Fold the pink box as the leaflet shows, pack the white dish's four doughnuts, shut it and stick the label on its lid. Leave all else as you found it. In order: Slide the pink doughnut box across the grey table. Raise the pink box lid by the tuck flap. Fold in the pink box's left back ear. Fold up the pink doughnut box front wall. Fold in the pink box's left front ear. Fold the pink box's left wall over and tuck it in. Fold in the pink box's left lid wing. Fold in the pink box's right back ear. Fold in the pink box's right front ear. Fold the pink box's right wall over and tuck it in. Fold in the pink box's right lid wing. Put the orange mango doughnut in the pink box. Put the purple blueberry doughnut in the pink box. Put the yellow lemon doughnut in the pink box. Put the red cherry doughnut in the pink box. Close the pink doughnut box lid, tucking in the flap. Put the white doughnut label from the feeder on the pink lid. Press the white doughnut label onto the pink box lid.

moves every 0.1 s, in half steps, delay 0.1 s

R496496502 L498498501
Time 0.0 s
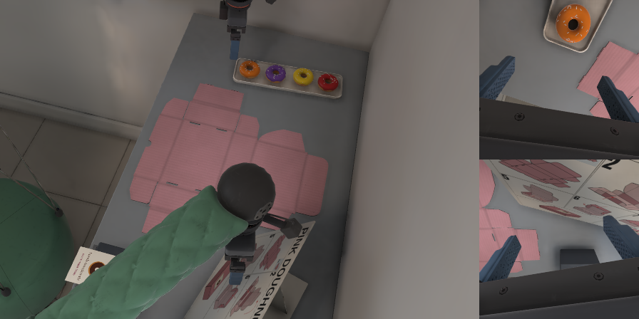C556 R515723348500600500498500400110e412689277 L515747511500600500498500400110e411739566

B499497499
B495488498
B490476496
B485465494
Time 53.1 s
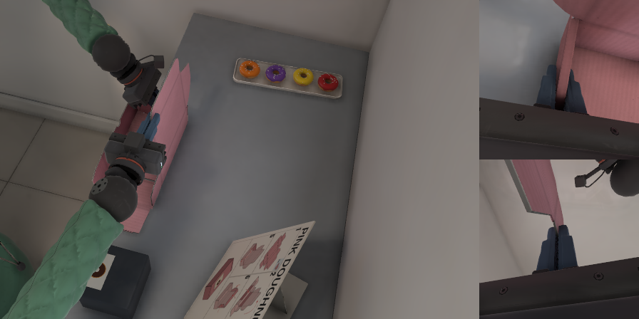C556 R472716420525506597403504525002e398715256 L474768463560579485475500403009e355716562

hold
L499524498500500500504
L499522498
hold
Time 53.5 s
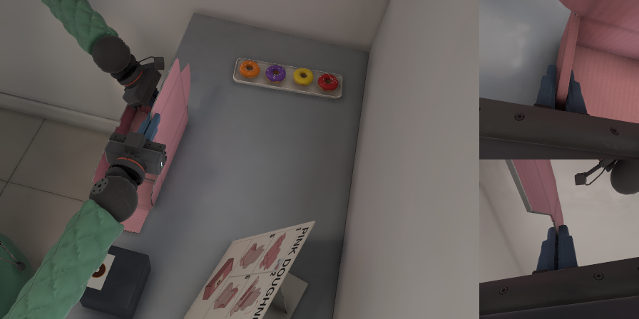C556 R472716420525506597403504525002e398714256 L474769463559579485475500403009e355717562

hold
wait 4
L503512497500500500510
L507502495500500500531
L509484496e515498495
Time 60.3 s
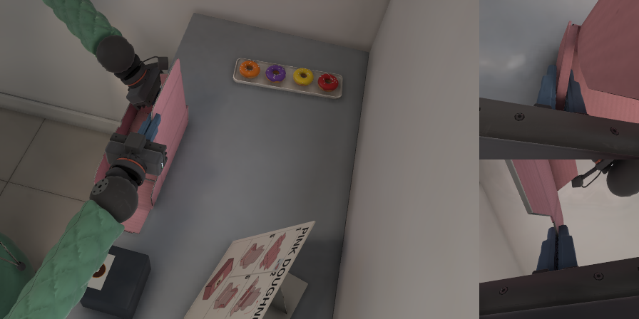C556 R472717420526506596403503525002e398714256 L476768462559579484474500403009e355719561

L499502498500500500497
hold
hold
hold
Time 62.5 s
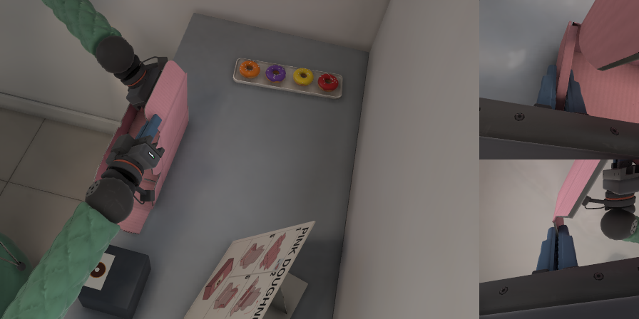C556 R472718420530505595429568519002e394722257 L476768462560579484475500403009e355719561

R496504500490502463500
R497504499490502463500
R497504499488502462500
R497504499489502464500
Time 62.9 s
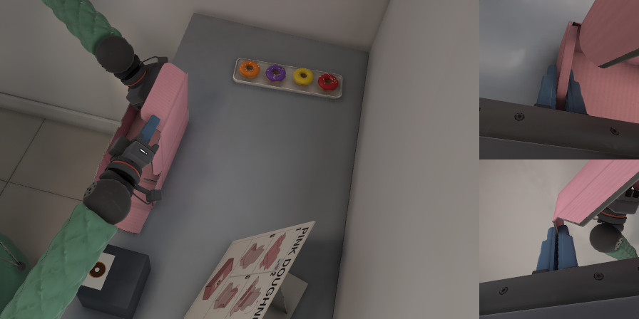C556 R472719420531503595450586513002e391727259 L476768462560579484475500403009e355719561

R497506499490502463500
R497506497490502463500
R499506498490502461500e486530519
R500506500490502461500
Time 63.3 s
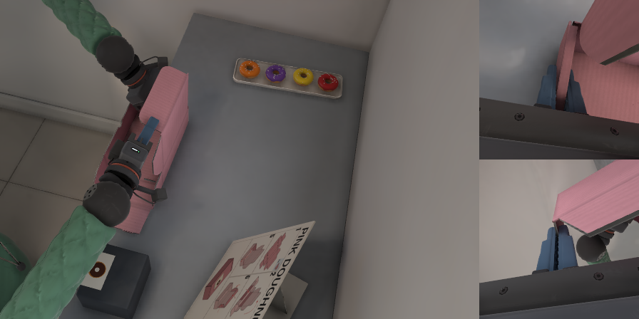C556 R471721420532501595478597506002e386735262 L476768462560579484475500403009e355719561

R499506498490502463500
R499506498489502465500
R502504499489502464500
R502506499490502463500
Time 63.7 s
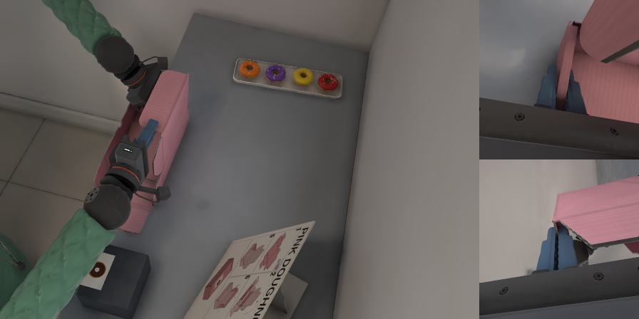C556 R471723420532500595505600498002e382741266 L476768462560578484475500403009e355719561

R503506497490502463500
R503506497491502465500
R504504498492502466500
R502504499493502473510
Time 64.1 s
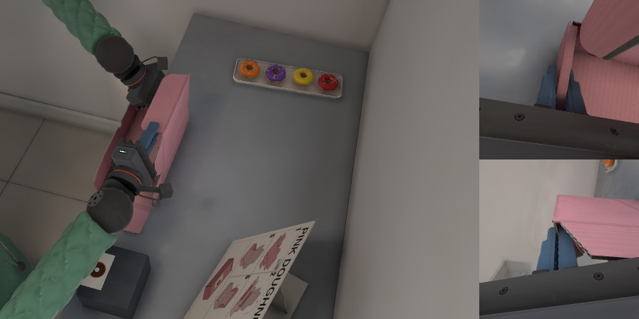C556 R472725420531498595528596493002e378747269 L476768462560579484475500403009e355719561

R499500498497504488506
R494496496503502507510e506492493
R487494495505502522500e512480482
R485492491507502532511e516474476
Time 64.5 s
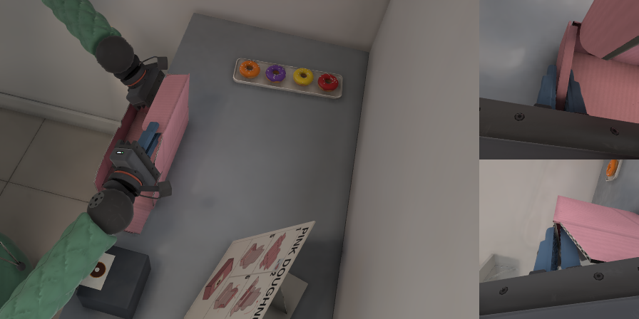C556 R472725420532497595537592491006e377749271 L476768462560578484475500403009e355719561

R479490483511500536500e510472467
R475490467511500536500e500472459
R474488461504500533500
R477492462493498529500
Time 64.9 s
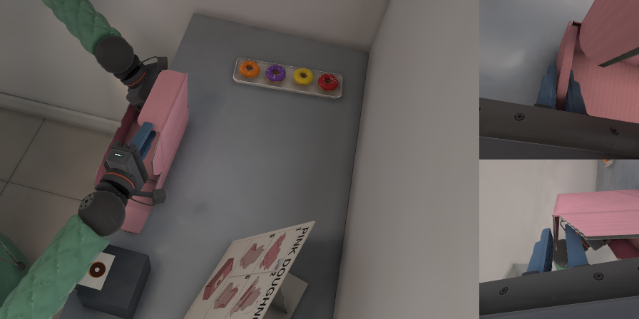C556 R468724415533499594510599497018e379739258 L476768462560578484475500403009e355719561

R480494469482496523500
R483498477472496516500
R487498480466496512500e542420471
R485500480464494511500e538432481
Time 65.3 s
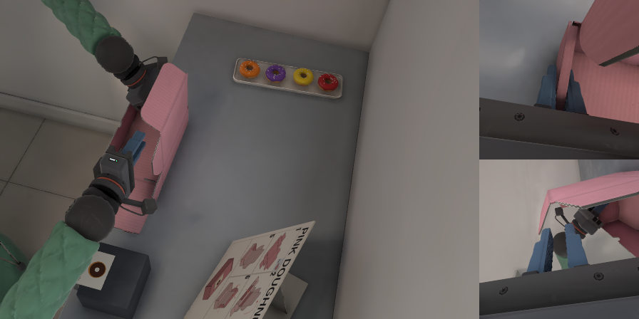C556 R465723410531515594496599485017e385725249 L476768462560578484475500403009e355719561

R487500480464494511500e535440489
R487500480464494511497e535444496
R490506476465496511500e532448497
R492514471465498511495
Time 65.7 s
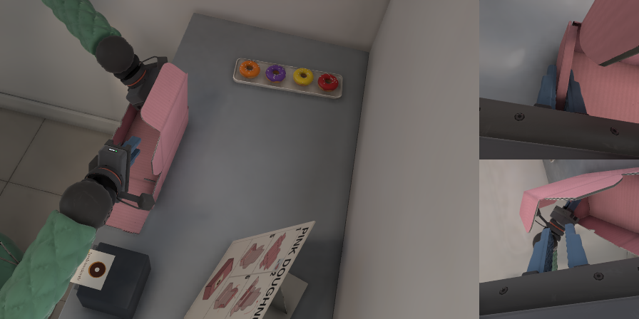C556 R463724405525542587489591460016e392711246 L476768462560578484475500403009e355719561

R496520465464500511500
R499526461464500511500
R499526463469500509500
R500518470475500507500
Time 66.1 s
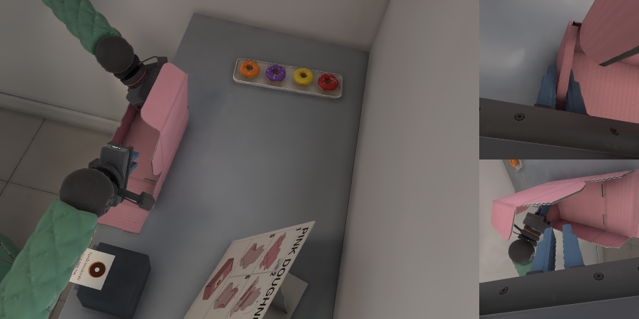C556 R462728399520565573483576437011e397701245 L476768462560578484475500403009e355719561

R498510479483498505500
R499502492492498501503
hold
hold
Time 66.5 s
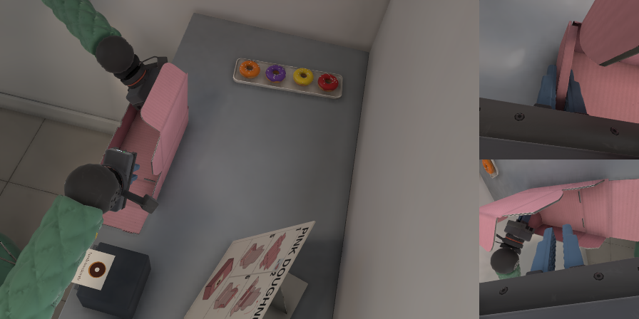C556 R463731394517574565481567428011e399697245 L476768462560578484475500403009e355719561

hold
R497498499500500500496
hold
hold
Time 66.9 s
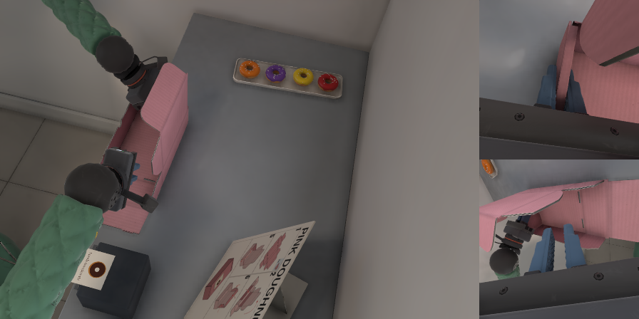C556 R463732394517575564481567428010e399697245 L476768462560578484475500403009e355719561

hold
R498500496
R509522492498500501500
R523548483496500502497e501512508
R535572476494500502500e503516512
